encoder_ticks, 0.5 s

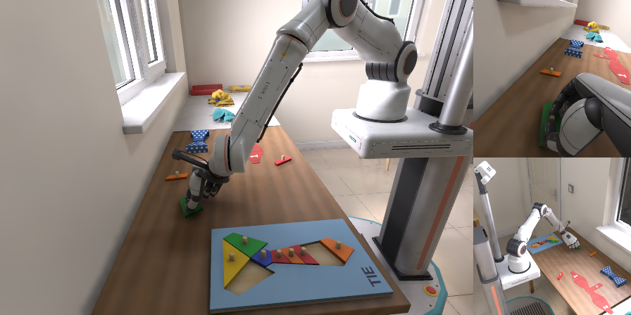R joints -34 59 83 139 -64 8, 710 224 14, 44 4 -90, 9 -100 0, 0, tips 24 49 155, 26 79 157, 9 62 105, -14 57 94, -31 56 84. Torso joints 535. Base. Camera 540 867 476, 2 -90 -43, -100 -1 -4
1658,2714,2992,3629,1315,2137,0,24,49,155,26,79,157,9,62,105,-14,57,94,-31,56,84,535,0,0,2048

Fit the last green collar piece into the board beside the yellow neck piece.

1658,2687,3004,3640,1306,2125,1,25,56,152,27,73,154,9,62,99,-14,57,89,-29,57,79,535,0,0,2048
